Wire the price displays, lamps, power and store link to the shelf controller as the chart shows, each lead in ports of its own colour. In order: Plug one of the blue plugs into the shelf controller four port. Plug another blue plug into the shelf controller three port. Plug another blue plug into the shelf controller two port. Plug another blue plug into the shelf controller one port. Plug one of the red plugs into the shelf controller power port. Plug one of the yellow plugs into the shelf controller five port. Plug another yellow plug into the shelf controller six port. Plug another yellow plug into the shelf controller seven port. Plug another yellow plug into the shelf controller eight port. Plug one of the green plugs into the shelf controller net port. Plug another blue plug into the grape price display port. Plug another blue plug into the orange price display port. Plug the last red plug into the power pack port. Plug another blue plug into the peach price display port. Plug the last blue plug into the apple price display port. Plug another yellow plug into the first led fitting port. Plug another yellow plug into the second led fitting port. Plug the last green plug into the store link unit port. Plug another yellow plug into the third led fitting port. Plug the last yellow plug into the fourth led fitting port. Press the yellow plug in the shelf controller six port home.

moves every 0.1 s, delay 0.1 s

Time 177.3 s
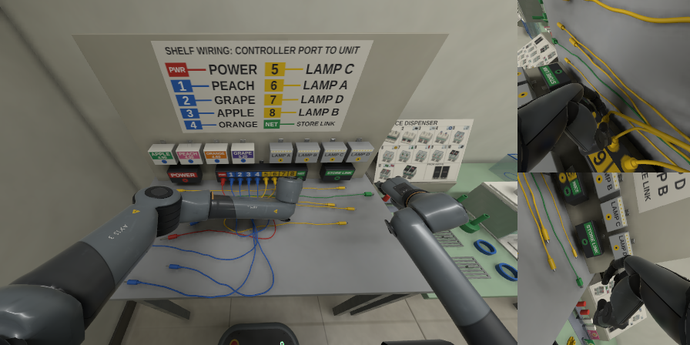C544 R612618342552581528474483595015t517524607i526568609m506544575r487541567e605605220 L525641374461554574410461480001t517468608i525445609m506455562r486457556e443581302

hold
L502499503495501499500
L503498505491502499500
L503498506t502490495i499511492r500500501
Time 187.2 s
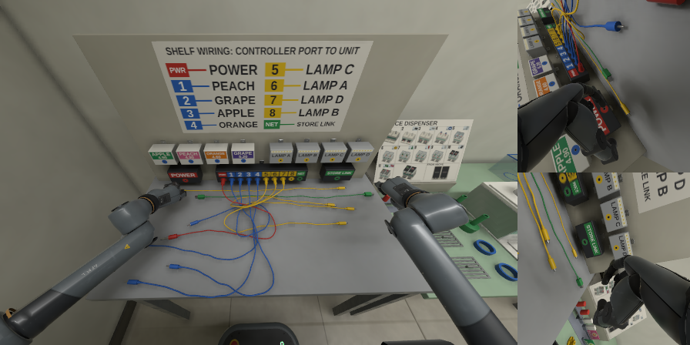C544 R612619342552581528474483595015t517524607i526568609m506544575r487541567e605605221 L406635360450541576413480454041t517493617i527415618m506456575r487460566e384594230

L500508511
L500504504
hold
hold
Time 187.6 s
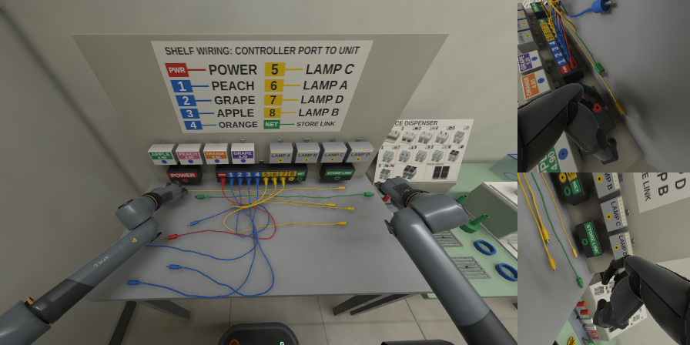C544 R612619342552581528474483595015t517524607i526568609m506544575r487541567e605605220 L405639364450541576414480454041t517493617i527415618m506456575r487460566e386596234

hold
hold
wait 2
L499501503
L498503507
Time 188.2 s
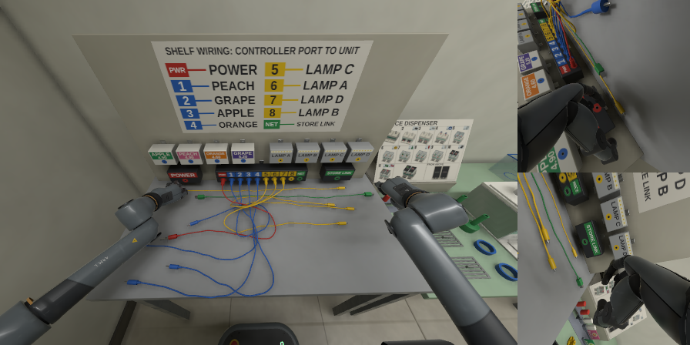C544 R612619342552581528474483595015t517524607i526568609m506544575r487541567e605605220 L405639364450541576414480454041t517493617i527415618m506456575r487460566e386596234

L498507512
L497509515500499500500
L496510516
L497510514
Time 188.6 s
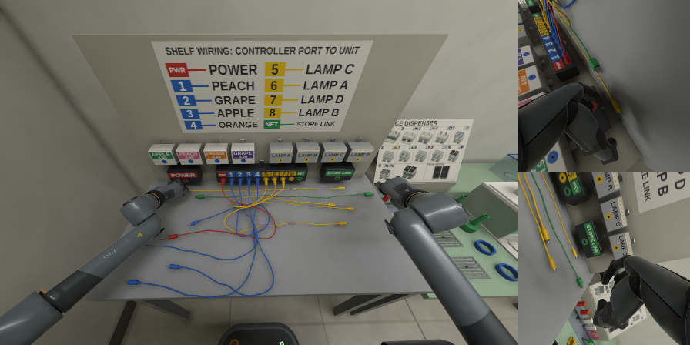C544 R612619342552581528474483595015t517524607i526568609m506544575r487541567e605605220 L404642370449541576414480453041t517493617i527415618m506456575r487460566e388598239

L498510510
L500510506
L500507499
L500503493
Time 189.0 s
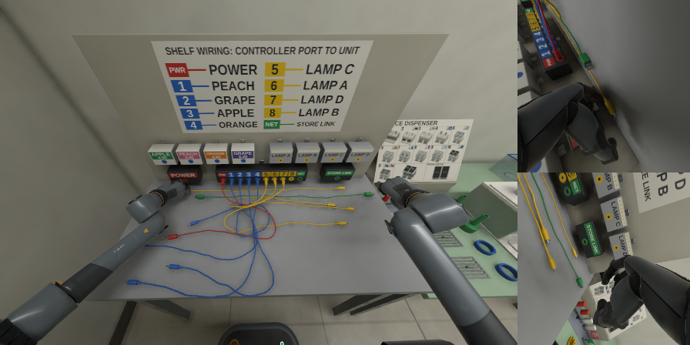C544 R612619342552581528474483595015t517524607i526568609m506544575r487541567e605605220 L403647374449541576414480453041t517493617i527415618m506456575r487460566e390600243

L500501488
L500501486
L501500485
L501500485
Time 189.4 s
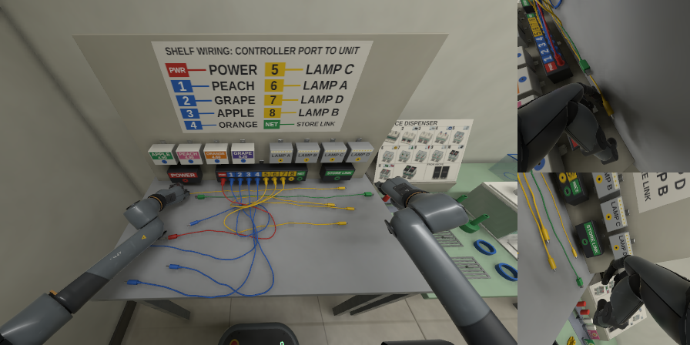C544 R612619342552581528474483595015t517524607i526568609m506544575r487541567e605605220 L403648368449541576414480453041t517493617i527415618m506456575r487460566e390601239

L500500485
L500499486
L500494489
L501489493
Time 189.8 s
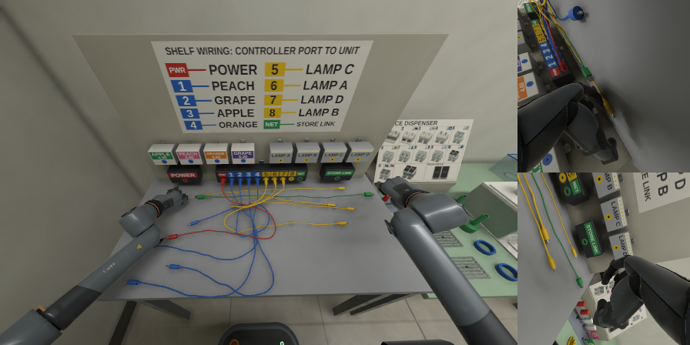C544 R612619342552581528474483595015t517524607i526568609m506544575r487541567e605605220 L404647362449541576414481453041t517493617i527415618m506456575r487460566e390601232

L501488497
L500490500
L500494501
hold
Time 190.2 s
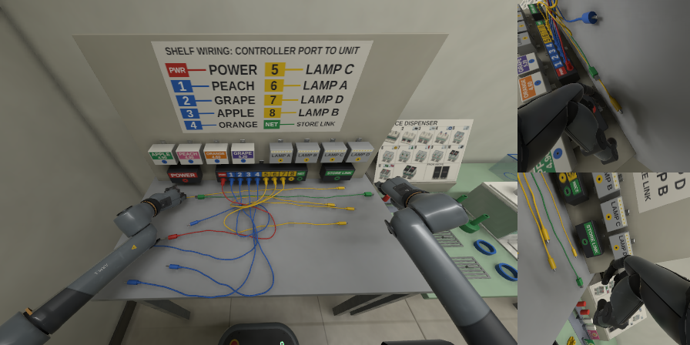C544 R612619342552581528474483595015t517524607i526568609m506544575r487541567e605605220 L404642361449541576414480453041t517493617i527415618m506456575r487460566e387598231

hold
hold
hold
L500498500501496498500t500494493i499506493
L501496500501491495500t500489491i499511491e516519495
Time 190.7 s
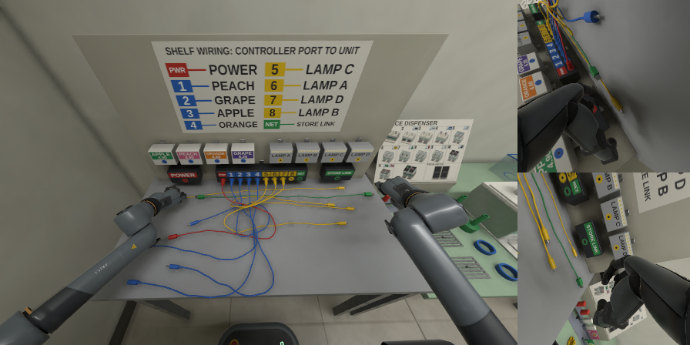C544 R612619342552581528474483595015t517524607i526568609m506544575r487541567e605605220 L404642361449541576414480453041t517493617i527415618m506456575r487460566e387598231

L503494501501486491500t500489492i499511492
L503493501501481489500t500490496i499509497
L502492501502477487500t501496499i500504499
L502491501502476487500t501491498i500508497m500500498r500500498
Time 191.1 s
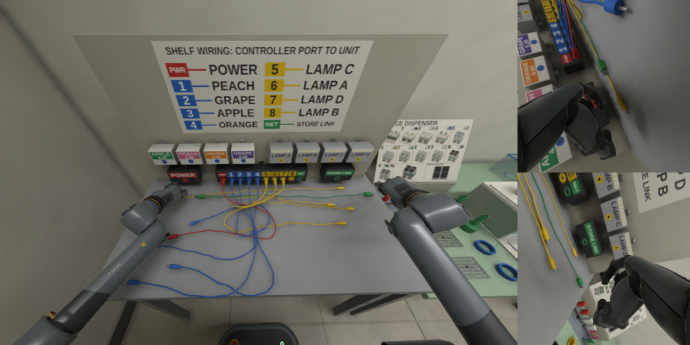C544 R612619342552581528474483595015t517524607i526568609m506544575r487541567e605605220 L404640361440547565424491436022t517480608i526428609m506456575r487460566e397608230

L502490501502477487500t500499500i500501500m500501500r500500501
L502490502502477487500t500499500i500500501m500500501r500500501
L502491502502477487500t500498499i500504499m500500499r500500499
L502491502501477486500t500501500i500499500m500500501r500500501
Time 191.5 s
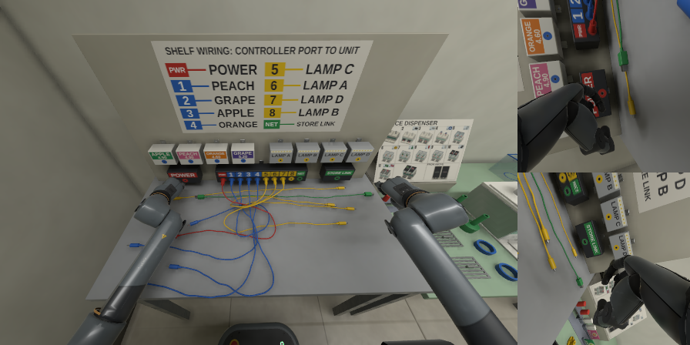C544 R612619342552581528474483595015t517524607i526568609m506544575r487541567e605605220 L404637361432559543451507413015t518476607i526432608m506456575r487460567e415620234

L501490502501477486500i500498501m500500501r500500501
L501491501502477487500m500500501r500500501e524503522
L501491501502476487500e509498523
L500491501501477487500e501495525
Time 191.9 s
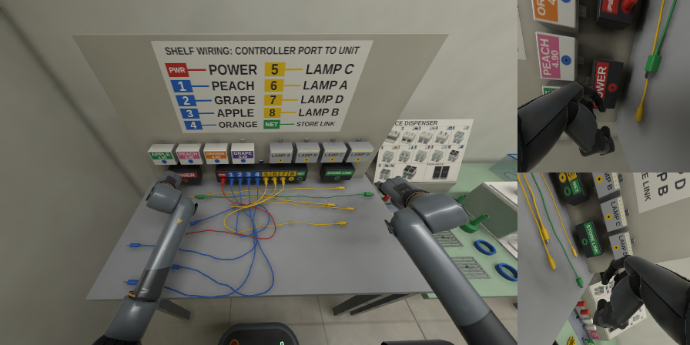C544 R612619342552581528474483595015t517524607i526568609m506544575r487541567e605605220 L405634360434571523482515403016t518476607i526432609m506456575r487460567e429623242

L499491501501478487500e503495525
L499492501501479488500e502494524
L500494501501483491500e502495519
L500495501501489494500
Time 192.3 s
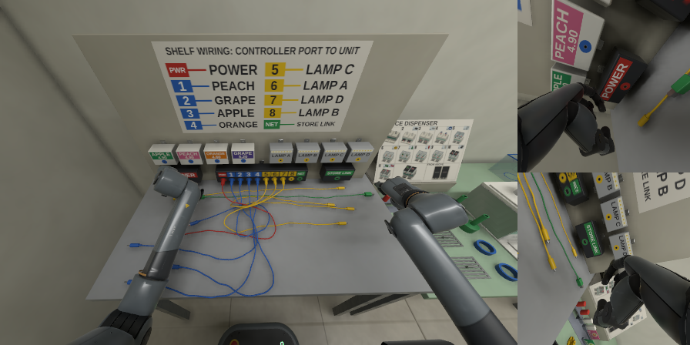C544 R612619342552581528474483595015t517524607i526568609m506544575r487541567e605605220 L406631360446584502524517404016t518476607i526431609m506456575r487460567e430621253

L500497500500495497500
hold
L500500500500500500500
L500500500
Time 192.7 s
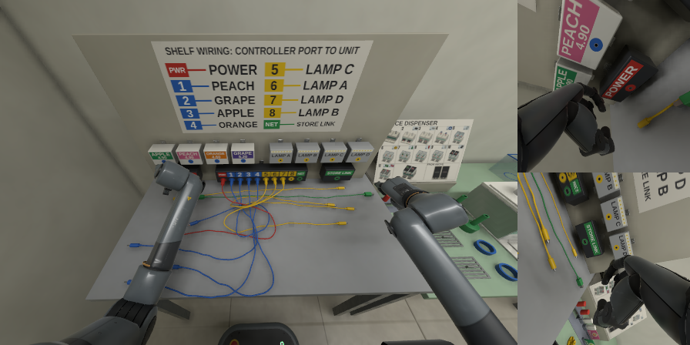C544 R612619342552581528474483595015t517524607i526568609m506544575r487541567e605605220 L406629360451587497534516407016t518476607i526431609m506456575r487460567e431621256

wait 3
L501506500500499504500
L502515501499498508500
L504527503498498514500
L505535504498497519500
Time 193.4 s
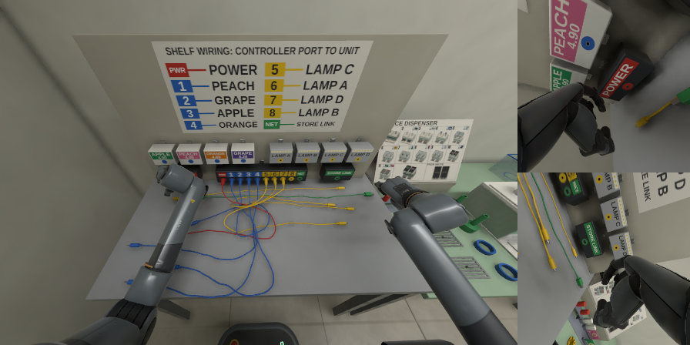C544 R612619342552581528474483595015t517524607i526568609m506544575r487541567e605605220 L406632360446584495535517408016t518476607i526431609m506456575r487460567e431621256

L504537503498497518500
L504533502498498515500
L502526501499499509500
L501520501499500504500
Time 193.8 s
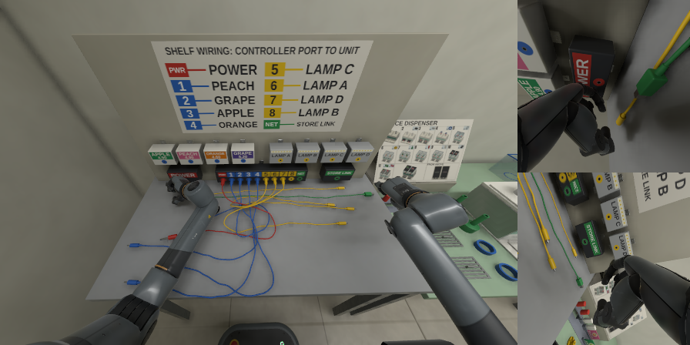C544 R612619342552581528474483595015t517524607i526568609m506544575r487541567e605605220 L408647361426567490533522408016t518476607i526431609m506456575r487460567e431620257

L501513500
L500507500500500500500
L500504500
L500501500
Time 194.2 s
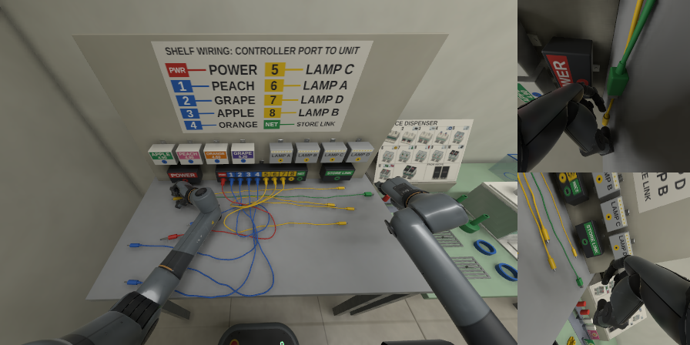C544 R612619342552581528474483595015t517524607i526568609m506544575r487541567e605605220 L408653361424564489532523408016t517476607i526431609m506456575r487460567e432620258

Lt500500501
hold
Lt501500501
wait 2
Lt501495500i500505500
hold
Li499505500
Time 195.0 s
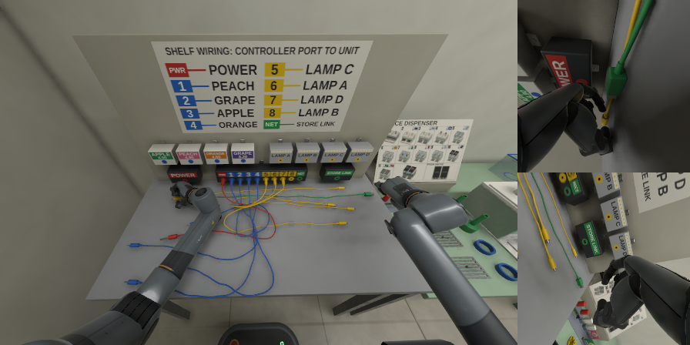C544 R612619342552581528474483595015t517524607i526568609m506544575r487541567e605605220 L408653361424564489533523408014t517475608i526432609m506456575r487460567e432620258

Lt500498500i499505500
Li499505500
Lt500498500i499505500
Lt500497500i499505500
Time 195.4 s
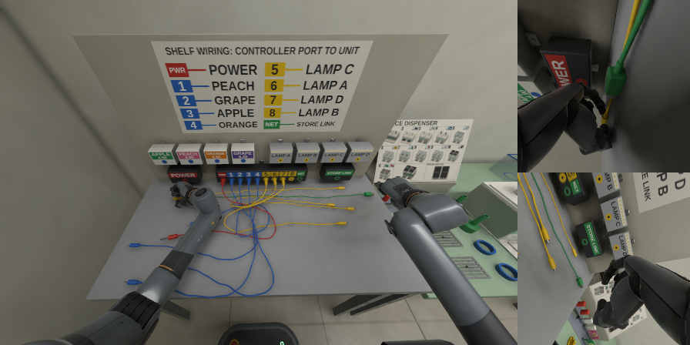C544 R612619342552581528474483595015t517524607i526568609m506544575r487541567e605605220 L408653361424564489533523408007t517471608i525439609m506456575r487460567e432620258

Lt500497500i499506500
Lt500496500i499506500
Lt501497498i500504497r500500499
Lt502489494i499510492m500500497r500500497
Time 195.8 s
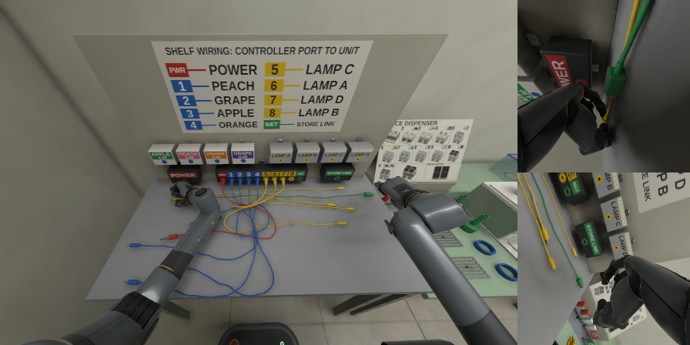C544 R612619342552581528474483595015t517524607i526568609m506544575r487541567e605605220 L408653361424564489532523408002t517469608i525445610m506456575r487460567e432620258

Lt504482490i499516487
L500498500t504480489i499518486m500500497r500500497
L500495500t504482492i499516489m500500497r500500497
L500492499t503487494i499513492m500500497r500500497
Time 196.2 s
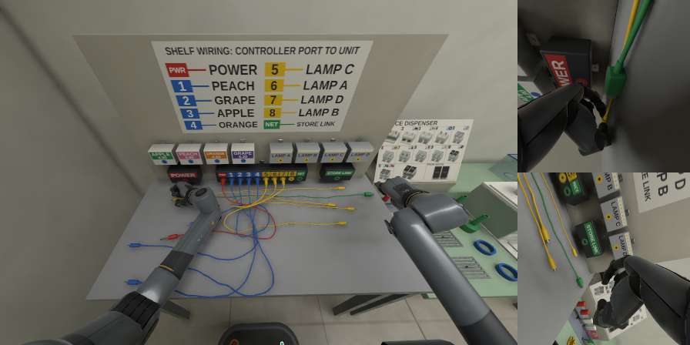C544 R612619342552581528474483595015t517524607i526568609m506544575r487541567e605605220 L408653361424564489532523408001t516468607i525445609m506456572r487460564e432620258

L500490499t502490496i499510494m500500497r500500497
L500491500m500500497r500500497
Lt503490496m500500497
Lm500500497r500499498
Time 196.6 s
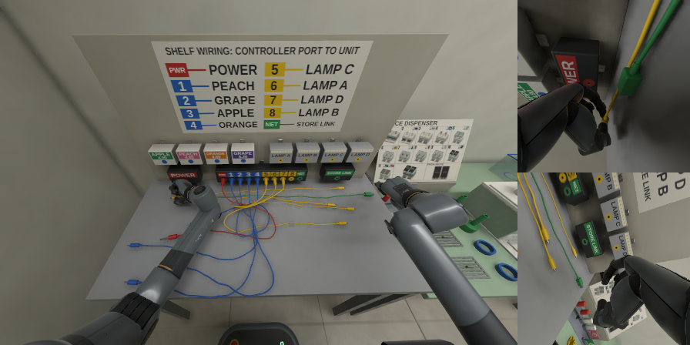C544 R612619342552581528474483595015t517524607i526568609m506544575r487541567e605605220 L408650361424564489532523408001t516467608i525445610m506456569r487460560e432620258

hold
Lm500500497r500499498
hold
hold
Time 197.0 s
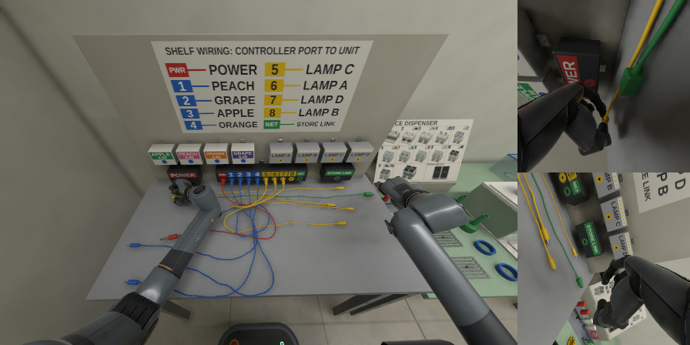C544 R612619342552581528474483595015t517524607i526568609m506544575r487541567e605605220 L408649361424564489533523408001t516467608i525445610m506456565r487459558e432620258

L500493496m500499500r500498499
L501485492
L505476487499502501500
L511467485498505502500
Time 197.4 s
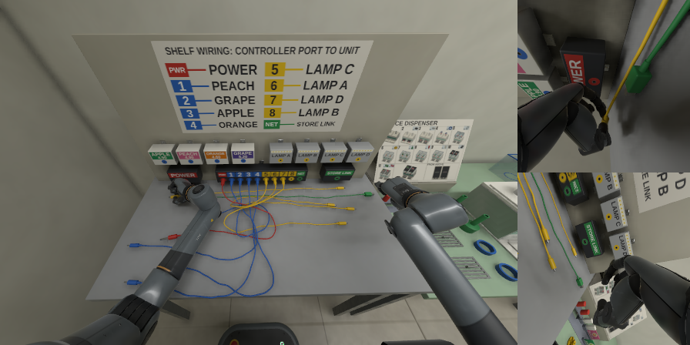C544 R612619342552581528474483595015t517524607i526568609m506544575r487541567e605605220 L408646360424564489532523408001t516467608i525445610m506455563r486457556e432621256

L523462486497510503500t503489495i499512492e495503488
L534461490495516504500t503487494i499513491
L540461493493519506500t504485493i499515490
L544460494492521506500t504483491i499517488
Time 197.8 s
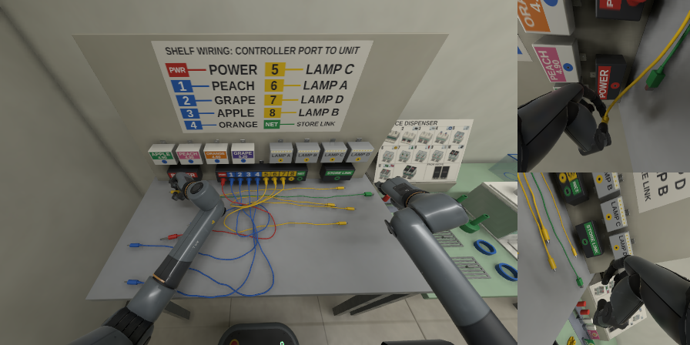C544 R612619342552581528474483595015t517524607i526568609m506544575r487541567e605605220 L418630355421561499516519403001t516467608i525445610m506455564r486457556e430622251

L546462495492521506500t505481490i499519486
L546465495492521506500t505479489i499520485
L546470496492521506500
L546476497492520506500
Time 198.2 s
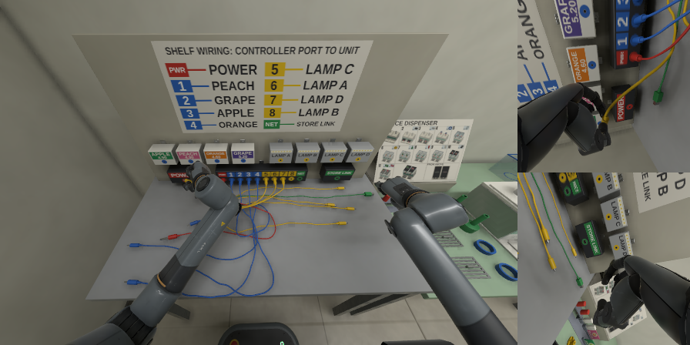C544 R612619342552581528474483595015t517524607i526568609m506544575r487541567e605605220 L437612354418554519483508402001t516467608i525445610m506455564r486457556e432622252

L547483499493520506500i499520484e504495516
L548489499493520505500e498492520
L548497500493519505500e498491521
L548503502494518505500e505494517
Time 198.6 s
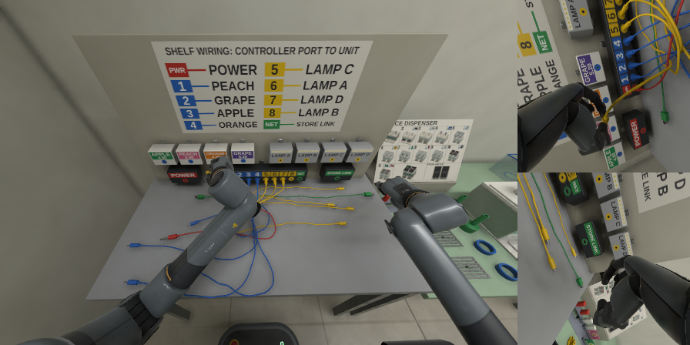C544 R612619342552581528474483595015t517524607i526568609m506544575r487541567e605605220 L456605354421550536456496410001t516467608i525445610m506455564r486457556e433620260

L550510503494517504500e505493518
L551516504494517504500e503490520
L551522505494517504500e507491517
L551526505494516504500e506489520
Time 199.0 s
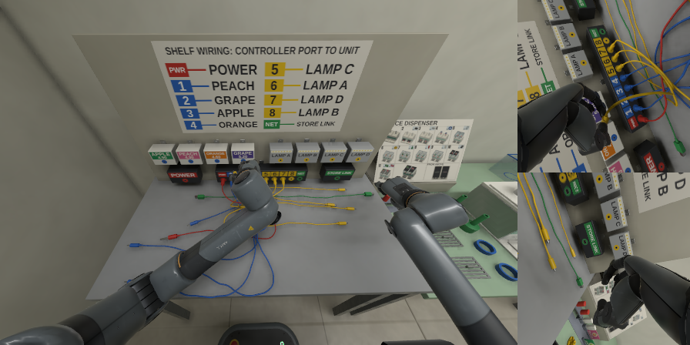C544 R612619342552581528474483595015t517524607i526568609m506544575r487541567e605605220 L482608356431549554432482429001t516467608i525445610m506455564r486457556e435616268

L552528505494516504500e505486524
L551529506494516503500e506482527
L551529507494516503500e509478529
L550528507494516503500e517482523
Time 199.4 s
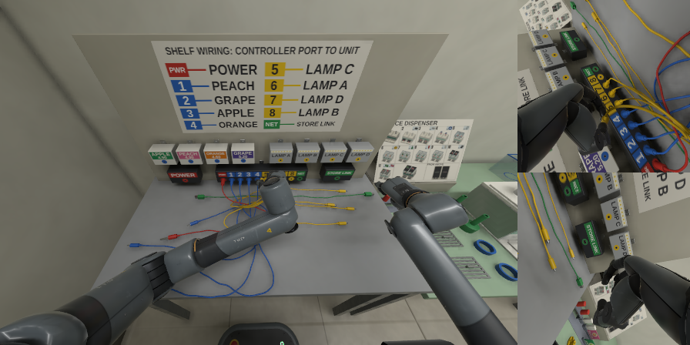C544 R612619342552581528474483595015t517524607i526568609m506544575r487541567e605605220 L505619359442550565419472449001t515467608i525445610m506455564r486457556e438610279

L547527508494515503500
L543526510495514503500
L534523514496511502500
L524520518497508500500
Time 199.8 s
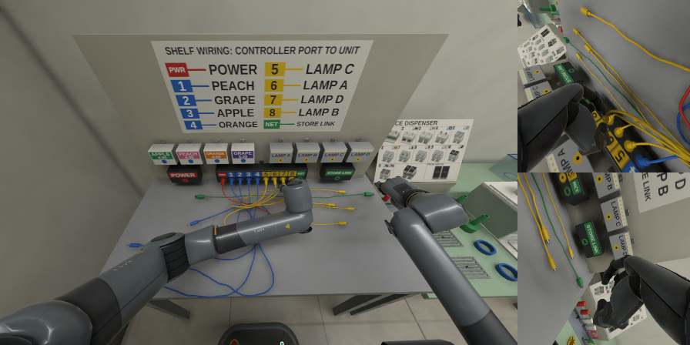C544 R612619342552581528474483595015t517524607i526568609m506544575r487541567e605605220 L527631363454552572412463471001t515467608i525445610m506455564r486457556e448603287

L512517522498505499500
L504514524499503499500
L501510520
L499506513
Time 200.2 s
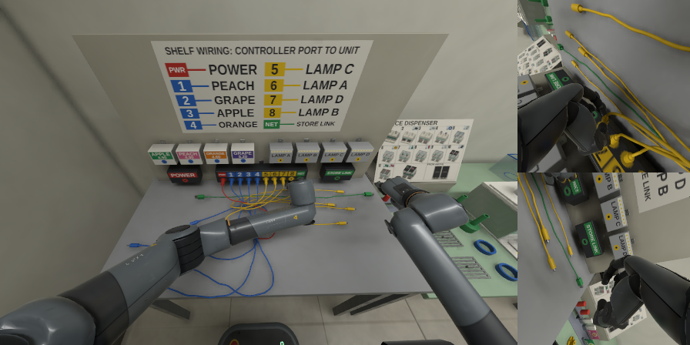C544 R612619342552581528474483595015t517524607i526568609m506544575r487541567e605605220 L534639372460554574410461480001t515467608i525445610m506455564r486457556e456599289

L499502507t507481490
Lt506486493i499516488m500500499
Lt505490495i499512491m500500498r500500499
Lt504491496i499511492m500500499
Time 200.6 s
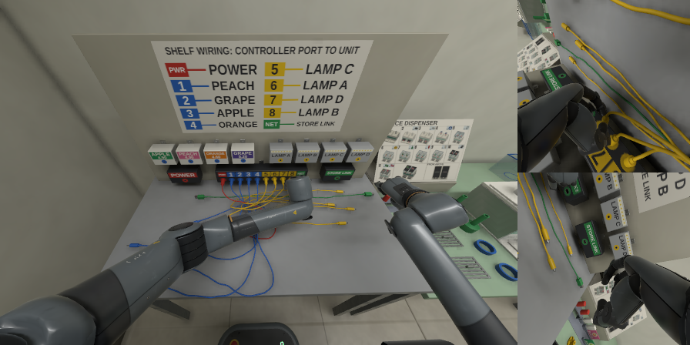C544 R612619342552581528474483595015t517524607i526568609m506544575r487541567e605605220 L534641376460554574410461480001t516467608i525445610m506455563r486457556e457598290

Lr500501500
Lm500500501r500500501
hold
hold
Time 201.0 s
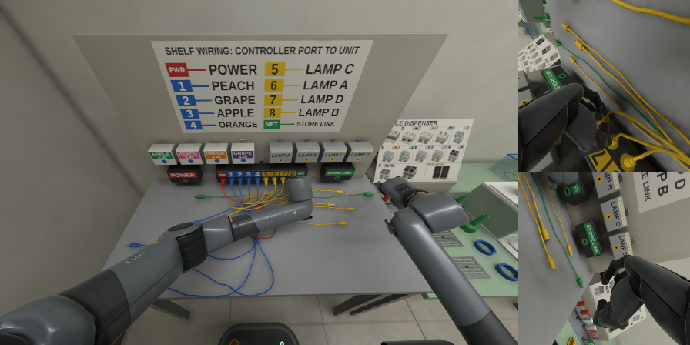C544 R612619342552581528474483595015t517524607i526568609m506544575r487541567e605605220 L534641376461554574410461480002t518468608i525445609m506455562r486457555e457598290

hold
L501500500
L504499501496501500500
L507498501492502500500
L505498503494501500500t503488495i499511492e506490506
L501499505t502489495i499510493e502491507
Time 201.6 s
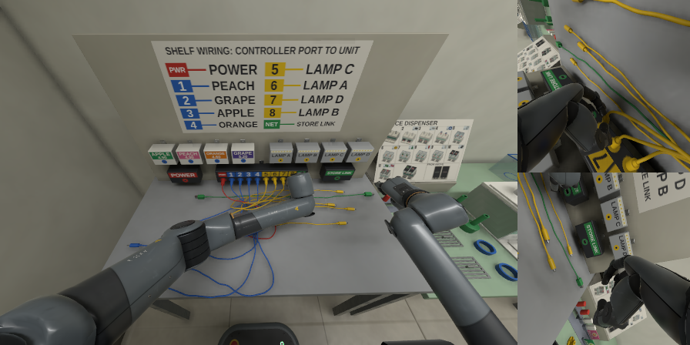C544 R612619342552581528474483595015t517524607i526568609m506544575r487541567e605605220 L535641376462559572410460484002t518468608i525445609m506455563r486457556e459596291

L500499505e500492506
L499500505e500493505
L499499505
L500500504
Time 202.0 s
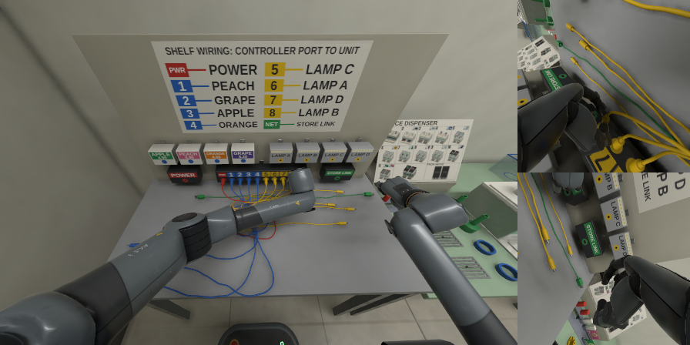C544 R612619342552581528474483595015t517524607i526568609m506544575r487541567e605605220 L536641378462560571410460485002t517468608i525445609m506455563r486457556e460593293

L500500503t503486494i499512493
Lt503484492i499514491
Lt504482491i499516490
Lt504480489i499517488
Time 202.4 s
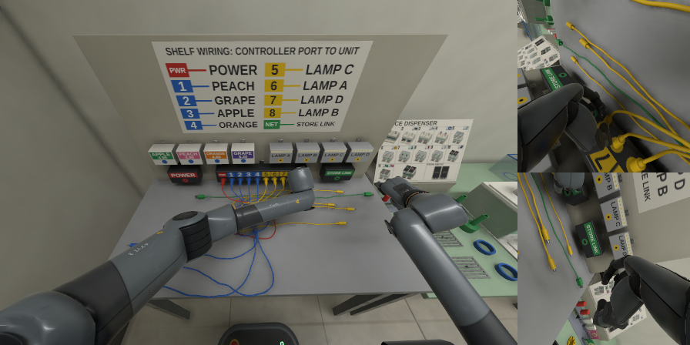C544 R612619342552581528474483595015t517524607i526568609m506544575r487541567e605605221 L536641379462560570410460485002t517468609i525446609m506455563r486457556e460592294

Lt504478487i498519486
Lt505477486i499519485
hold
hold
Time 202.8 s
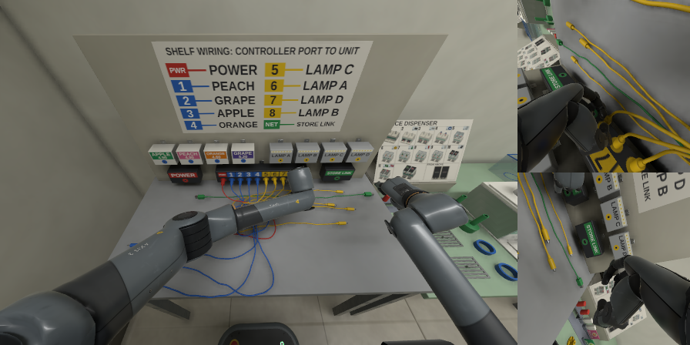C544 R612619342552581528474483595015t517524607i526568609m506544575r487541567e605605221 L536641379462560570409460485001t517468609i525446609m506455563r486457556e460592294

hold
hold
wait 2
L501499503
L501499504501501500500
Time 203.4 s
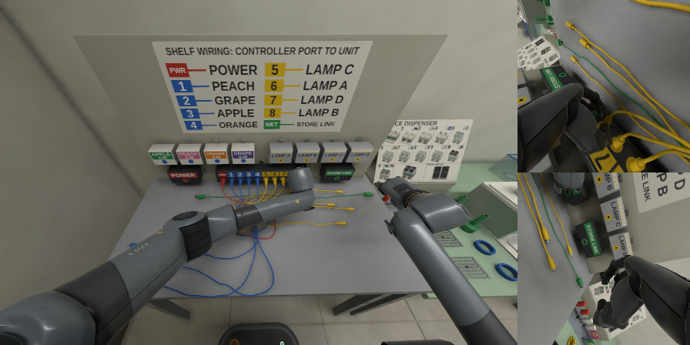C544 R612619342552581528474483595015t517524607i526568609m506544575r487541567e605605221 L536641379462560570410460485001t517468609i525446609m506455563r486457556e460592294

L501499506
L499500508501501500500
L499499510
L499500511t503476486i498518487
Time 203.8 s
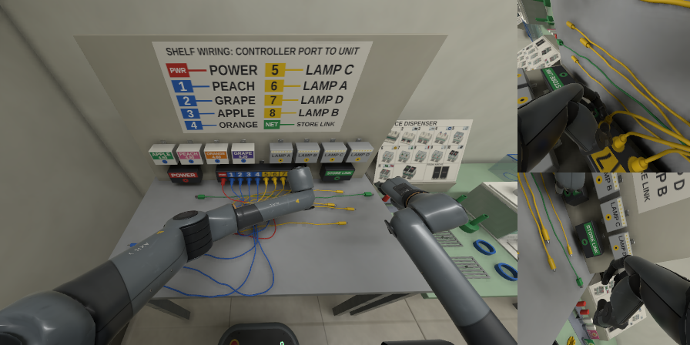C544 R612619342552581528474483595015t517524607i526568609m506544575r487541567e605605221 L536641380463559571409461485002t518469609i525447608m506455563r486457556e460592295

hold
L499501509i499517490
hold
hold
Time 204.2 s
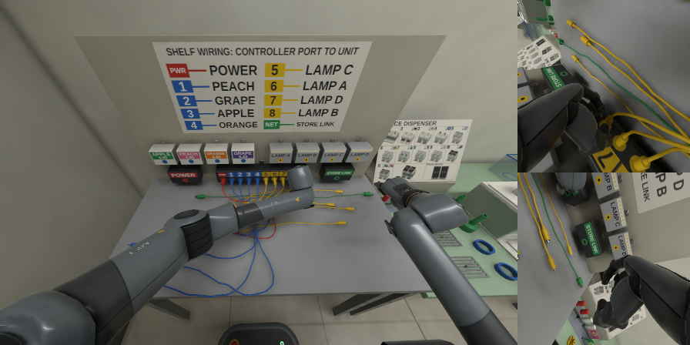C544 R612618342552581528474483595015t517524607i526568609m506544575r487541567e605605221 L536640381463559571409461485002t517470609i524448606m506455563r486457556e461591295

hold
hold
hold
hold
